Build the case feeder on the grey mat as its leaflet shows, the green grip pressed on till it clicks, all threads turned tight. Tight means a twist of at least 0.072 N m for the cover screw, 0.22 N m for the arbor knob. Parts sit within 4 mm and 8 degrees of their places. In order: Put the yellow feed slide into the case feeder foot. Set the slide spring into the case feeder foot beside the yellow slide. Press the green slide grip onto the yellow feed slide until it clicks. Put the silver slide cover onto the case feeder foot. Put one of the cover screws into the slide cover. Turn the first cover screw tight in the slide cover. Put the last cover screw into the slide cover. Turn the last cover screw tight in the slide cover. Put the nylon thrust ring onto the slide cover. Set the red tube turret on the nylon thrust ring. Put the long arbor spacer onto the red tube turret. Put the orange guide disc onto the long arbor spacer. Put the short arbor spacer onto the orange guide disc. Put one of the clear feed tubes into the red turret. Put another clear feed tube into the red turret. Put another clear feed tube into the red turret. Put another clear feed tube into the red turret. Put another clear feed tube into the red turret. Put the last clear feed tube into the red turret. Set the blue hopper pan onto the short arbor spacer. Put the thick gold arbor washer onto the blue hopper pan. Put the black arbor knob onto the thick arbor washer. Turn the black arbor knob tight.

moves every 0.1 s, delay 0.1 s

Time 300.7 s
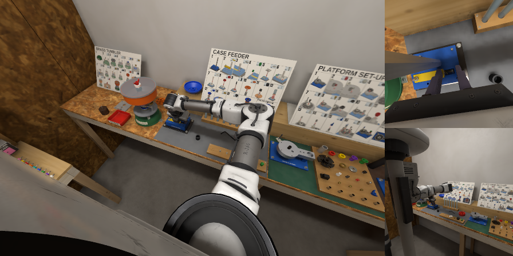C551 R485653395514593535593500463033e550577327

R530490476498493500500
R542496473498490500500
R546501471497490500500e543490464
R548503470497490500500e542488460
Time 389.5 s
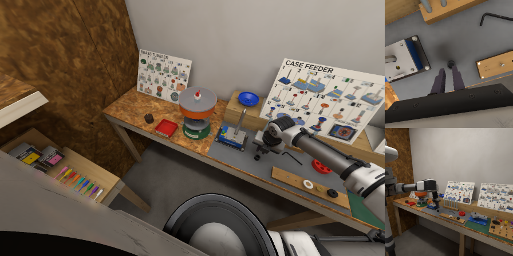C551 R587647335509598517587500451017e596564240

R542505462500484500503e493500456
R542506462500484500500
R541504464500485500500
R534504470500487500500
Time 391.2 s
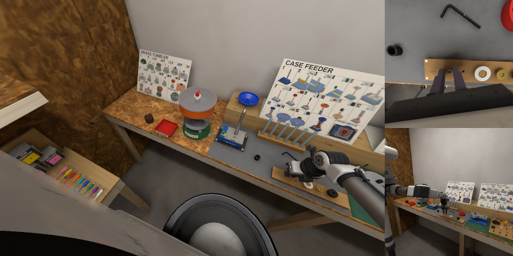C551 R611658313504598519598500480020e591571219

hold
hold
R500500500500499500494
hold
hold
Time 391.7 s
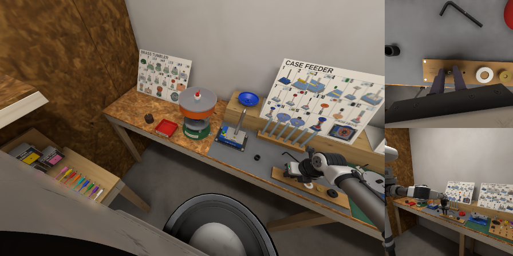C551 R611659313504598519598500481020e592571219

hold
R500500500500501500495
hold
R500500500500500500497
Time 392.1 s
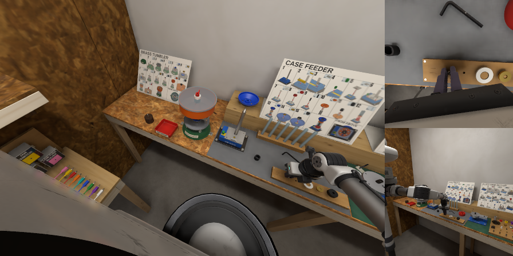C551 R611659313504598519598500480009e592572219

hold
hold
hold
R498488501e500490501
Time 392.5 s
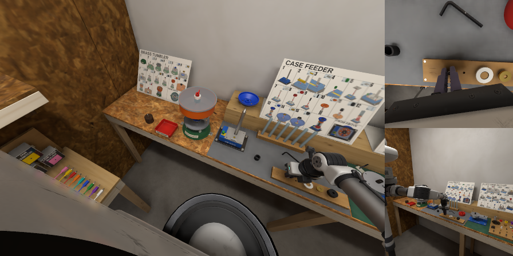C551 R611659313504598519598500480008e592572219

R494477503e499482499
R481473511500499500500
R468478519
R457482526500498500500
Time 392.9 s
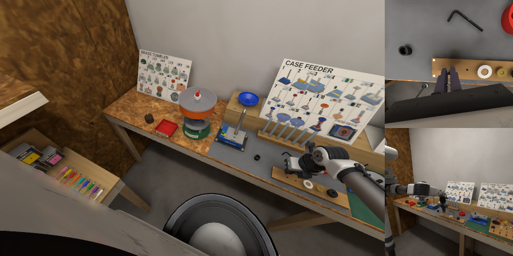C550 R604649318503598519598500481008e592565221

R453484527500498500500e505487524
R451485528500498501500e506489527
R451485528500498501500e506491530
R451485529500498500500e505491535
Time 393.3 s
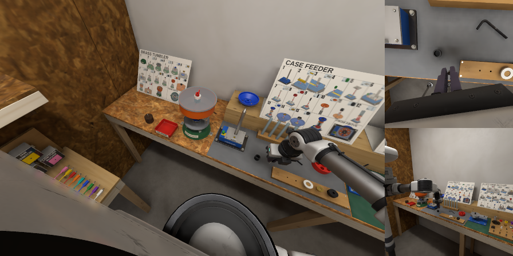C551 R584643329503598519599501484008e594562232

R451486528500498500500e504492537
R451486529500498500500e502493542
R452487531500498500500e501494545
R456495535500497500500e499499550
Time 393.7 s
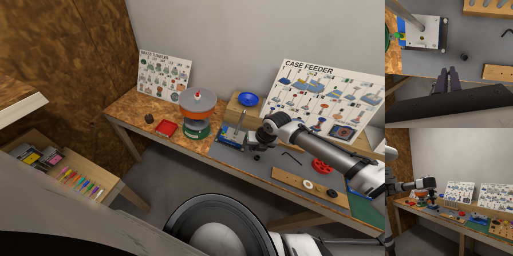C550 R564637341503598519599500487008e595558249

R460503540500497501500e497504553
R467514544500498501500
R474519545
R481519538500499500500
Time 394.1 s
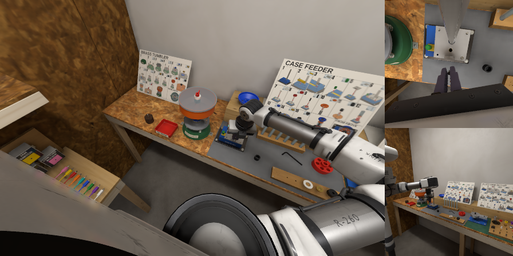C551 R550642358502598519599500490008e593562272

R487515528
R494508515501499500500
R498503505
hold
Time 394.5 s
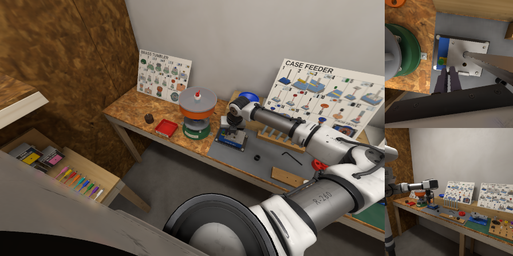C551 R547646366501598519600500491008e590566280

hold
hold
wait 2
R500504501
R501508501501500500500
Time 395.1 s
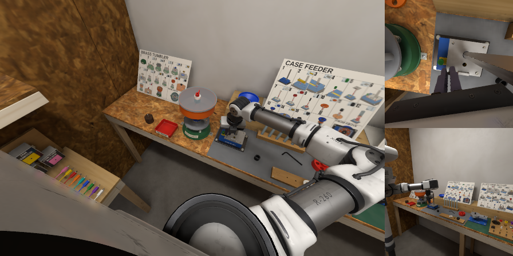C551 R547646366501598519600500491008e590566280

R501508501
hold
R499501500
R499502500e499498502
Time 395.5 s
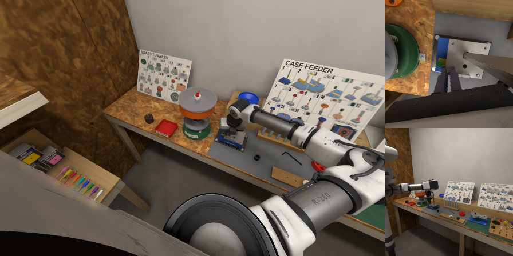C551 R547648366501598520600500491008e591568280

R500504500
R501504500
hold
hold
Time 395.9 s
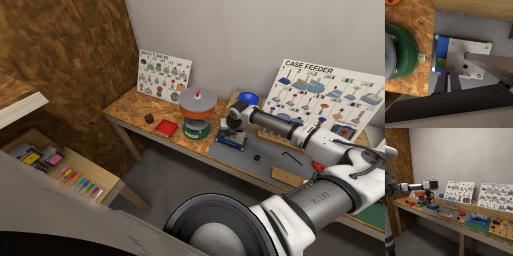C551 R547650366501598520600501491008e590568280

hold
R500502500
R500505500
R500507500
R500506500
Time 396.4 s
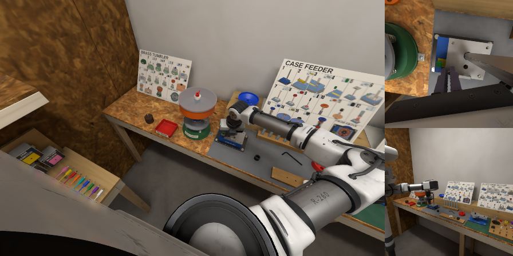C551 R547651366501598520600501491008e590569280

hold
R500501501
hold
hold
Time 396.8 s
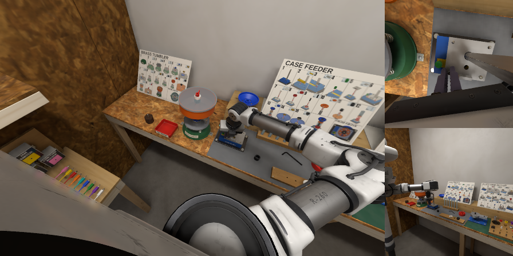C550 R547652366501598520600500491008e590569281

R501501500500511500500
R501501500500524500500e497499507
R502501500500539500500
R502501499500550501500e494502514
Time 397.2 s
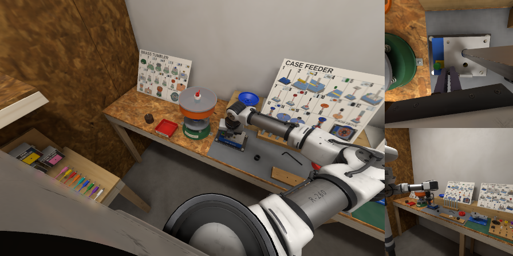C550 R547652366508598518592500461008e590569283

R502501499501556501500
R502501498501555500500e493506516
R501501499501545500500
R501501499500533500500e496503509
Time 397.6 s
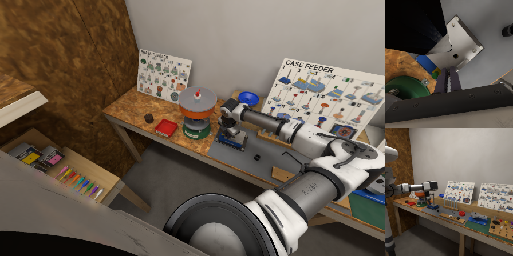C551 R548652365518598510548500412008e588571287

R500501500500518501500
R500501500
R500501500501501500500
hold
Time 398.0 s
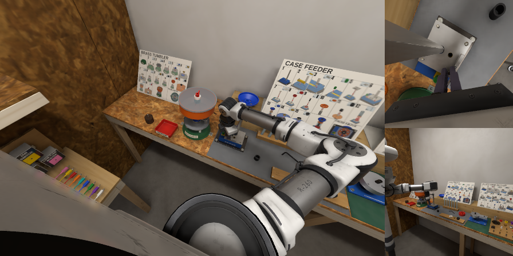C550 R548652365519598506527500404008e586572290

hold
hold
hold
R500501501500488500505
R499501501499475500500
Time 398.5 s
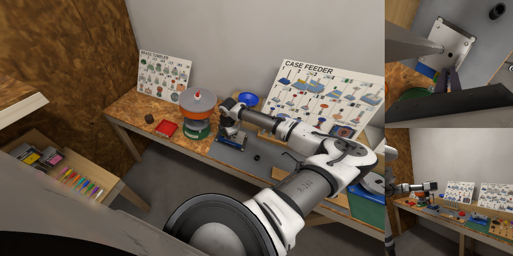C550 R548652365519598506528501404008e587572290

R499500502499461500500e504494491
R498500501499451500500
R498500501499445500500e507493484
R498499501499445500500
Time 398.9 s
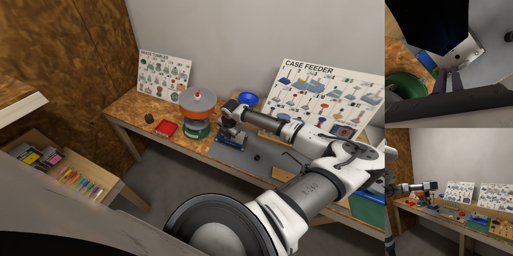C551 R548652366512598515576500435013e589569284

R498499501500455499500
R498500500500469500496e502498494
R499500500500493500500
R501500500500516500496
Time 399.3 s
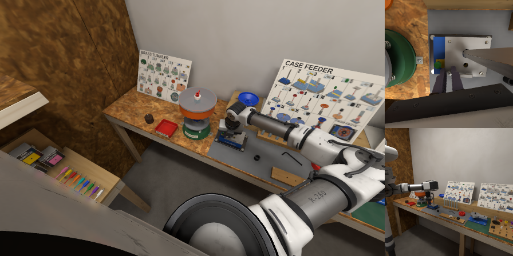C551 R547652366503598519599500484013e590569281

R501500499500537500500e496501510
R502500499500549500500
R502500499500555501497e493503516
R502500499500554501500
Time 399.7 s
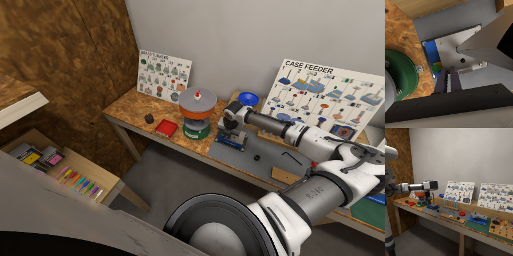C551 R547652366511598516583499444009e589569285

R501500499501545500500
R501500499501532500505e496503508
R501500500500507500500
R500500501500484500500
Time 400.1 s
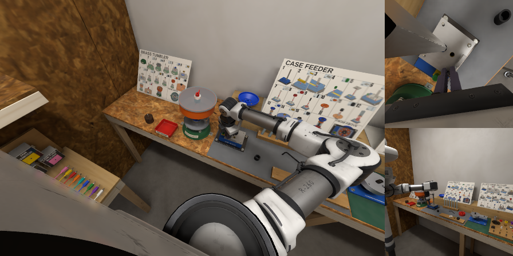C551 R548652365518598506531500405008e586571290

R500500501500463500500e505494489
R499500501500450500500
R498500501500444500500e507495484
R498499502500445500500
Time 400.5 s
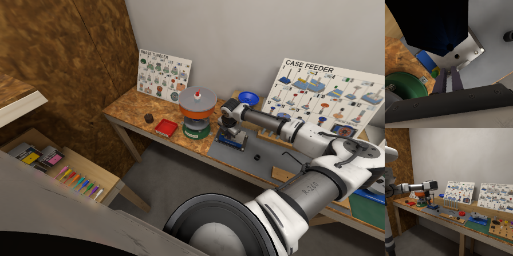C551 R548651365512598514577500436013e589568284

R498500501500455500500
R498501500500469500496
R500500500500493500500e500497499
R501500500500516500496
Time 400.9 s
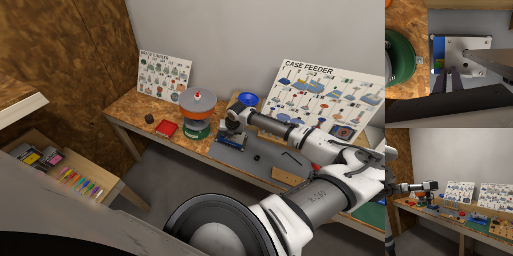C551 R547652366503598519599500486013e590569281

R501500500500537500497
R502500499500550500500e495502513
R502500499500555500497
R502500499501554500500e492504517
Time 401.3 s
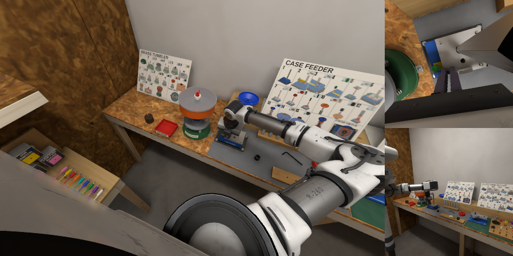C551 R548652365512598514577499436008e588570286

R501500499501545500500
R501500499501532500505
R500500500500507501500
R500500501500484500500e502497496
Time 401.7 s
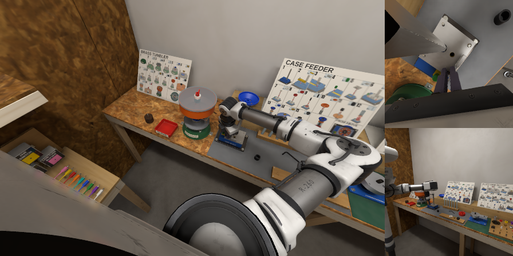C551 R548651365518598506533499406008e586571290

R500500501500463500500
R499500502500450500500e507492485
R498500501500444500500
R498499501500446500500e506494485
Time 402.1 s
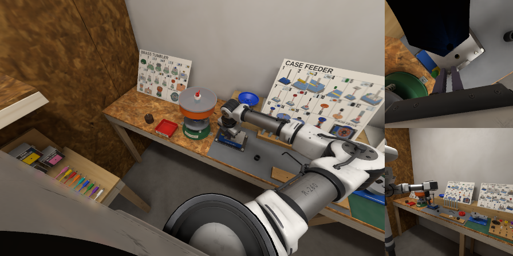C551 R548652366512598514577500436013e589569285

R498500501500455500500
R499500501500469500496
R500500500500493500500
R500500500500516500496e498497505
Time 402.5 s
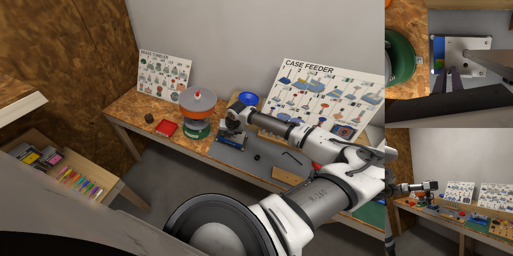C551 R547651366503598519599500486013e590569281

R501500499500537500497
R502500499500550500500
R502500498500555500500e493503516
R501500498500554500500
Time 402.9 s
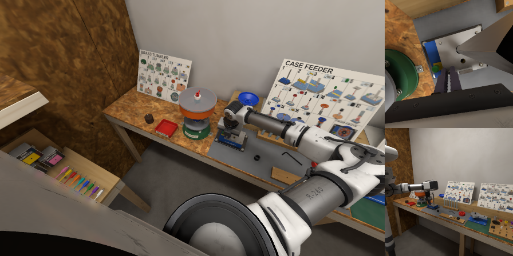C551 R548652366511598515583500444008e589569285

R501500498501545501500
R500500499501533501500e496503508
R500500499500518500500
R500500500500507500500
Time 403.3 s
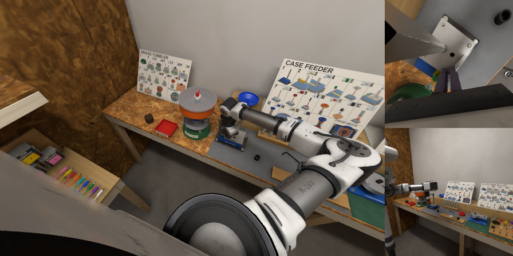C551 R548652365518598505529500404008e586570291

hold
hold
R500500500500489500505
R499500501500476500500
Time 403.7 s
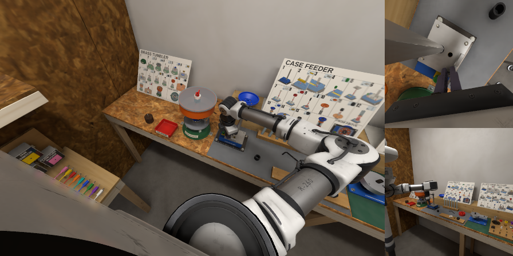C551 R548652365518598505528500404008e586570290

R499500501500461500500e505495489
R498500502500450500500
R498500501500445500500e507495484
R498500501500446499500
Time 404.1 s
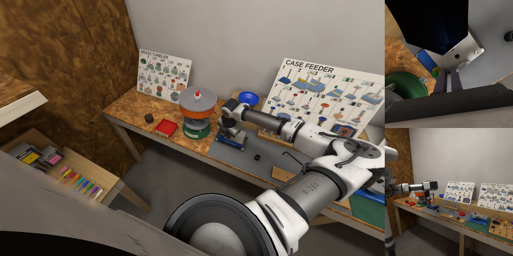C551 R547651366512598515577500436013e589568284

R499500501500455499500
R499500501499468500496
R500499500500493500500e500497499
R500500500500516500496
